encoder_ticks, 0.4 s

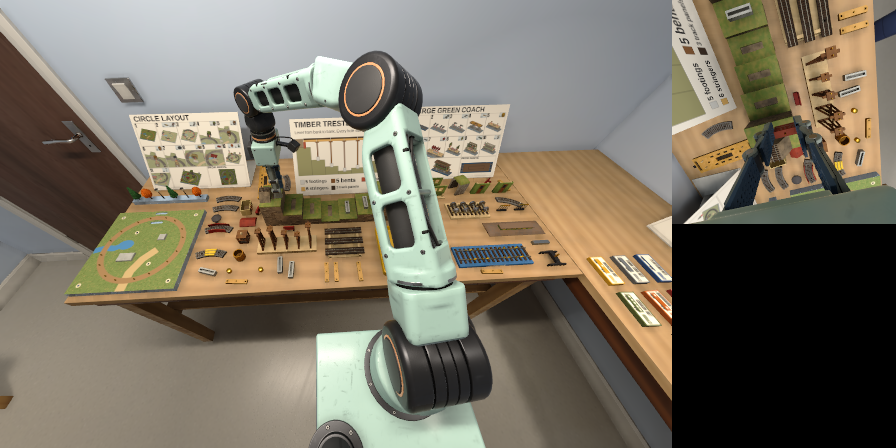R joints -5 50 43 72 -33 70 -41, 556 290 183, -1 0 -100, -100 1 1, 35. Torso joints 430. Base. Camera -5 131 699, 61 -4 -79, -6 -100 0
1992,2620,2535,2868,1670,2849,1576,35,430,0,0,2048

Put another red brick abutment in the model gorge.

1934,2707,2507,2737,1646,2870,1549,30,430,0,0,2048
